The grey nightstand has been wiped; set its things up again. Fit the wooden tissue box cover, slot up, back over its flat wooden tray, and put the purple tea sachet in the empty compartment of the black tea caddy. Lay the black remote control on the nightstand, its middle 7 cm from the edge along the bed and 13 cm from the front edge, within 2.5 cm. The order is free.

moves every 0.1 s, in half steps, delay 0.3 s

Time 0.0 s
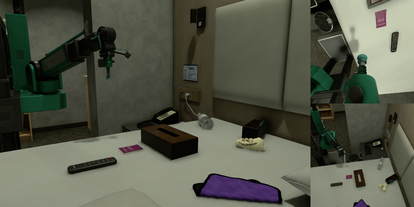C511 R446522520500600500547500412040e427480534

hold
R498506492
R494514479
R491528459
R486540444
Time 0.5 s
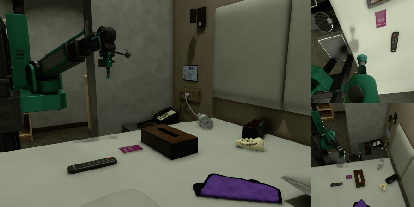C511 R446522520500600500547500412040e427480534

R485550430
R481556418
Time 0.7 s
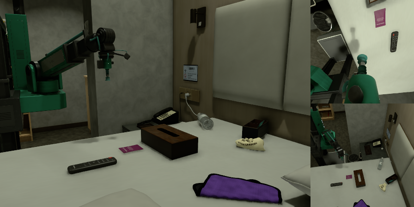C511 R445524516500600500547500412040e427481532

R480560412
R478558415
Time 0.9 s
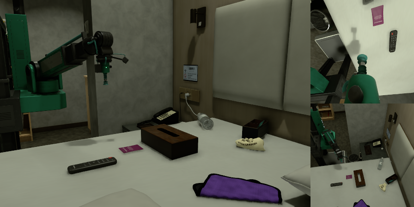C511 R444529510500600500547500412040e426485527

R478560415
R478560413
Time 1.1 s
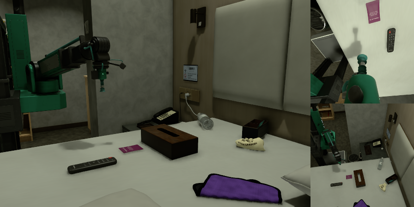C511 R442535501500600500547500412040e425490520

R480560412
R480560412
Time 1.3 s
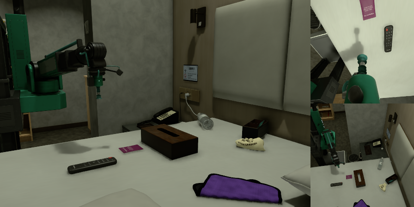C511 R440541491500600500547500412040e423495512

R479558417
R479558417
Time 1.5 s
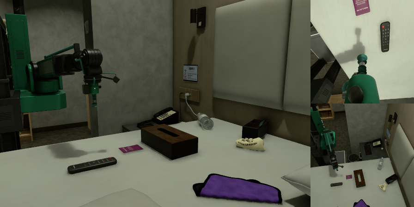C511 R437548482500600500547500412040e422501503

R480560412
R480562412
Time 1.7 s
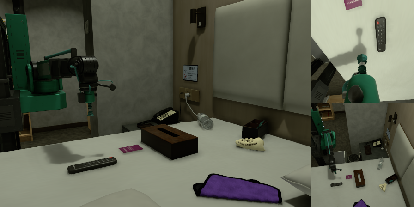C511 R435554473500600500547500412040e420506494

R480558419
R482552428
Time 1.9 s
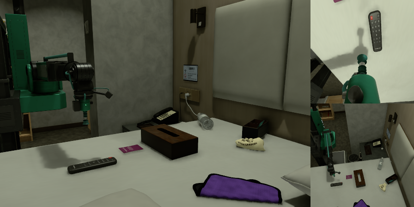C511 R433561463500600500547500412040e419511486

R488544447
R494536472
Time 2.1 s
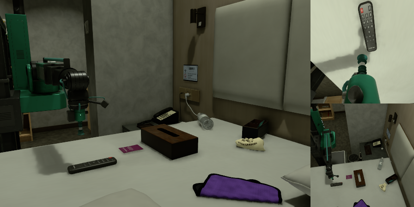C511 R431568454500600500547500412040e418517477

R498524492
R499514498
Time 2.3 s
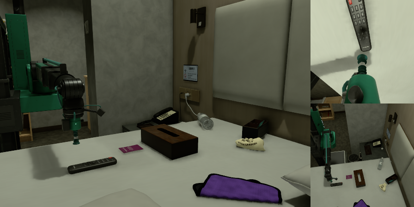C511 R429573447500600500547500412040e416522469

hold
R500500500
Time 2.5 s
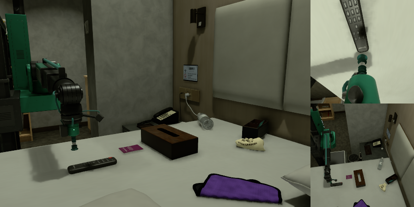C511 R429577445500600500547500412040e416526466

hold
hold
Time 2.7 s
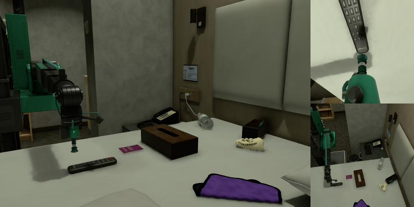C511 R429578444500600500547500412040e416527466

R501512502500500500460
R501524504
R503538503
R503548503
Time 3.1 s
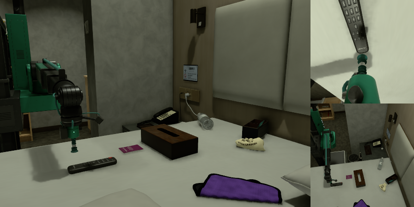C511 R429578444500600500547500412040e416527466

R501548504
R501538502
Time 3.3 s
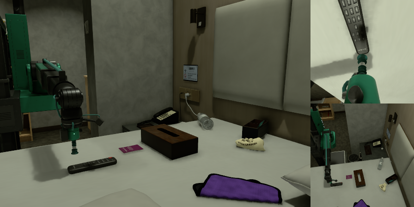C511 R429580445500600500547500412040e416530466

R500528500
R500518500
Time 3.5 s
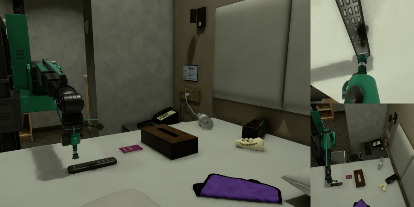C511 R429585445500600500547500412000e416534467

R500510500
R500502500
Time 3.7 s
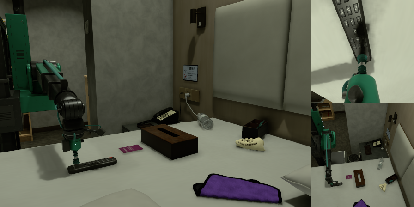C511 R429590445500600500547500412000e416538467

R500490500
R500474500
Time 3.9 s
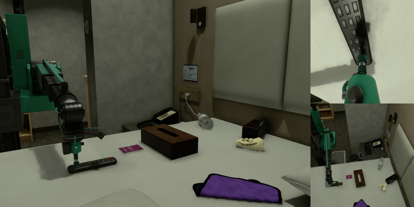C511 R429592445500600500547500412000e416540467

R500456500
R500444500
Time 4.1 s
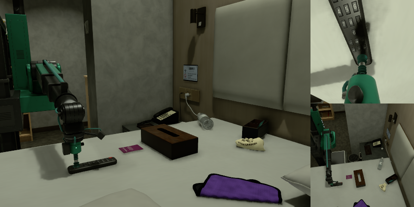C511 R429592445500600500547500412000e416540467

R500452500
R500464500
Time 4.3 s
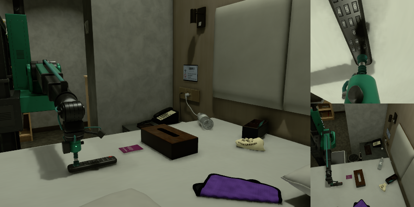C511 R429590445500600500547500412000e416538467

R500480500
hold
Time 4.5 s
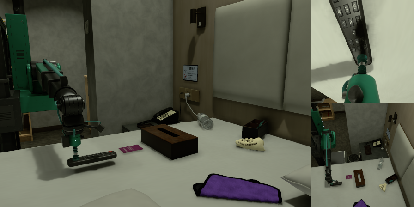C511 R429584445500600500547500412000e416533467

hold
hold
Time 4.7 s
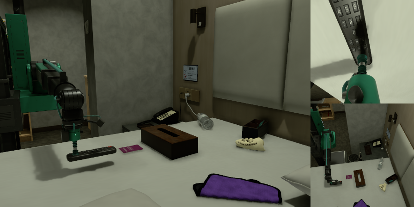C511 R429580445500600500547500412000e416529467

R506494515
R514490536
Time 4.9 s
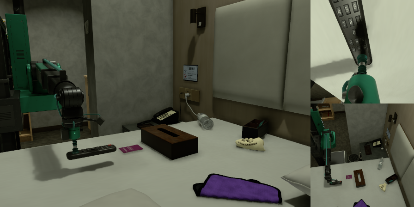C511 R429579445500600500547500412000e416529467

R525482560
R534476578
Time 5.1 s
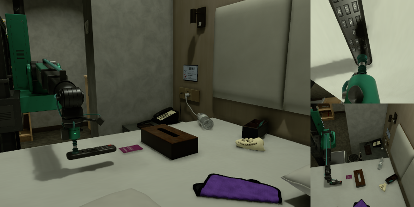C511 R429579446500600500547500412000e416529467

R540472591
R541470597
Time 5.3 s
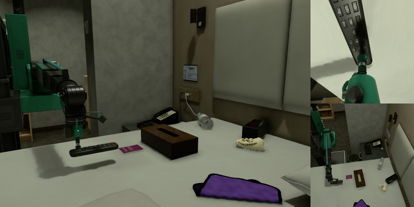C511 R431578450500600500547500412000e417528470

R542470598
R544470600
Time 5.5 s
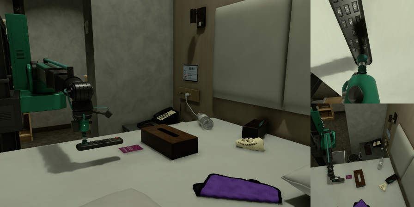C511 R435575460500600500547500412000e420525478

R545470602
R542474600
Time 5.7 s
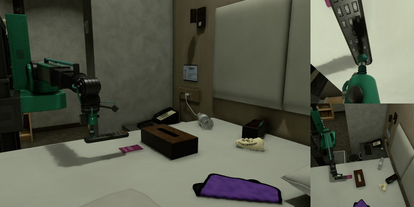C511 R439572470500600500547500412000e424523487

R542482600
R545486602
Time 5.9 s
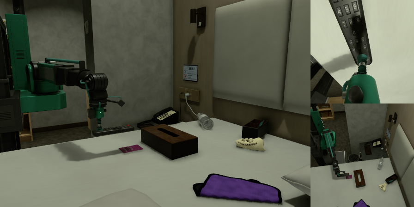C511 R444568481500600500547500412000e427520498

R545494602501500498500
R545500604
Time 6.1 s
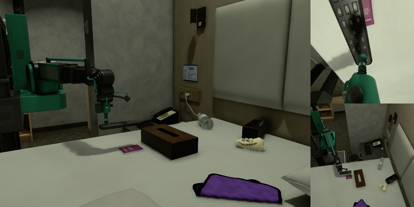C511 R449566492500600500547500412000e430517507

R545508604
R545512602
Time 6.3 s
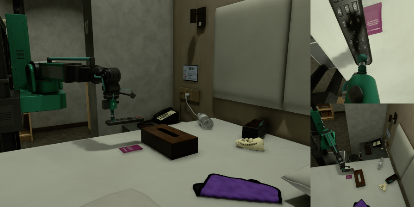C511 R454565503500600500547500412000e434516517

R545518604
R543520602
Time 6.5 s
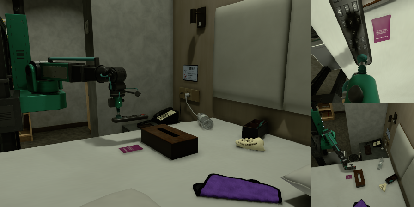C511 R458565514500600500547500412000e437516527

R542522600
R545522602
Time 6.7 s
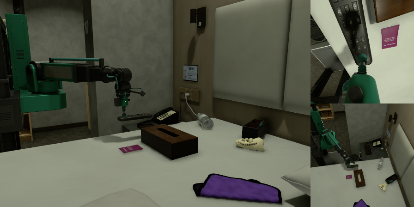C511 R463567525500600500547500412000e441517536

R545522602
R544522600
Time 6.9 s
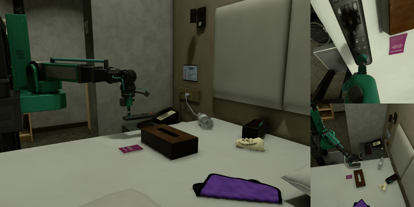C511 R468569536500600500547500412000e445519545

R543522602
R542522600
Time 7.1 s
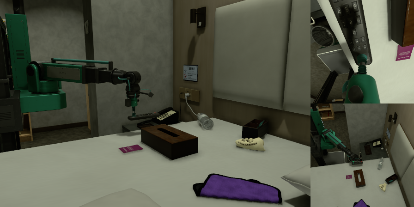C511 R473571547500600500547500412000e448521555

R544522600
R544522600
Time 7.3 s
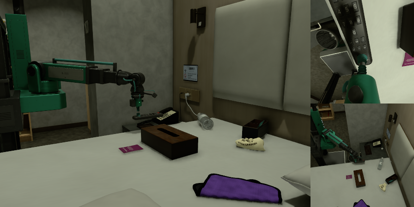C511 R477574558500600500547499412000e453523564

R544524600
R542530598
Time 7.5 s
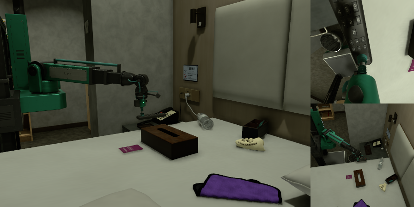C511 R482577569500600500547499412000e456525573

R541540595
R539552587
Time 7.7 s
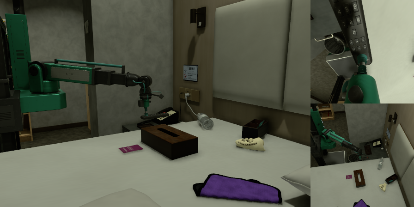C511 R487579580500600500547499412000e461528582

R534568580
R532578572
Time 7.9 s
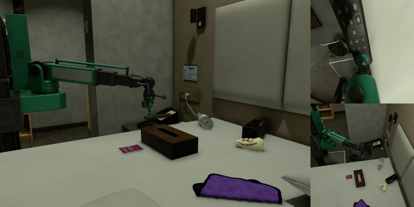C511 R491583591500600500547499412000e465530591

R528580563
R523574552502500499500
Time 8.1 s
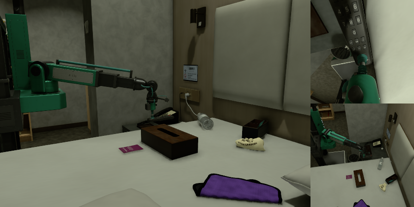C511 R495589600501600500547500412000e469535599

R513558532
R506542513
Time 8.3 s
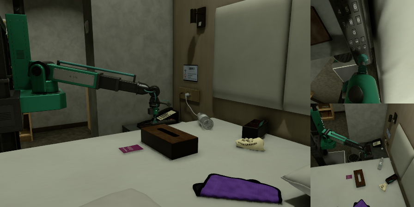C511 R499598608500600500547500412000e473542606

R501522502
R500510500
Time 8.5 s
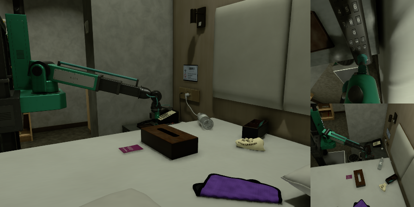C511 R501606613501600500547500412000e476550611

hold
hold
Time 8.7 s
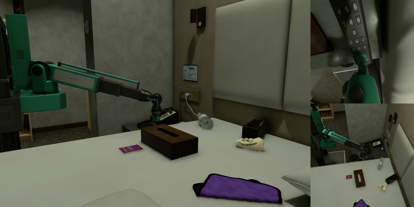C511 R501609613501600501547500412000e477554612

hold
R500516500
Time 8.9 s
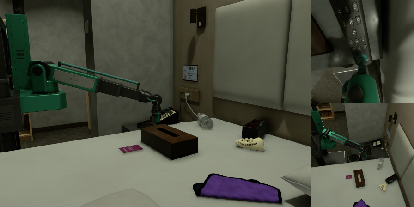C511 R501610613501600501547500412000e477555612

R500534500
R500548500
R500550500499500498500
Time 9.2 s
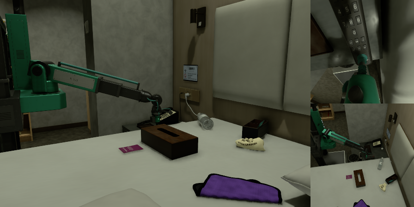C511 R501610613501600501547500412000e477555612

R500542500
R500528500500500500530
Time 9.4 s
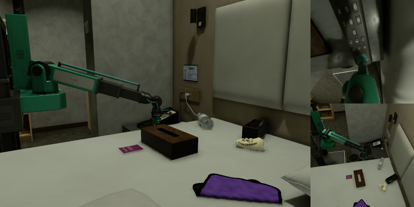C511 R501614613501600501547500412000e477558612

R500514500
hold
